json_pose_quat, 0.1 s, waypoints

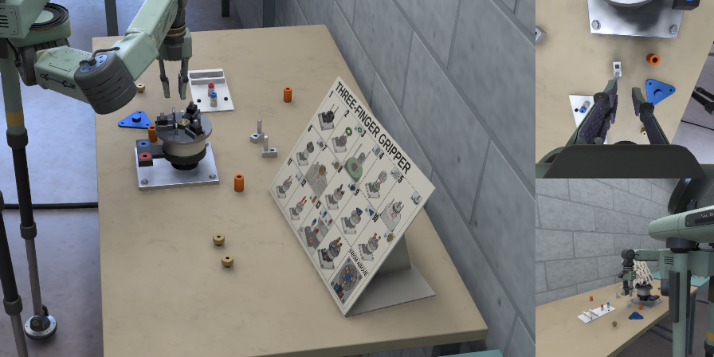R 507 80 110, 0 0 -100, -96 -29 0, 24. Base. Camera 839 -1705 1139, -5 81 -58, 100 7 3
{"arm": {"position": [0.507, 0.080, 0.110], "rotation": [0.000, 0.804, -0.595, -0.001], "gripper": 0.024}, "base": [0.000, 0.000, 0.000]}

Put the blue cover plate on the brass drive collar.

{"arm": {"position": [0.506, 0.080, 0.112], "rotation": [-0.002, 0.800, -0.599, -0.001]}, "base": [-0.050, -0.012, -0.002]}
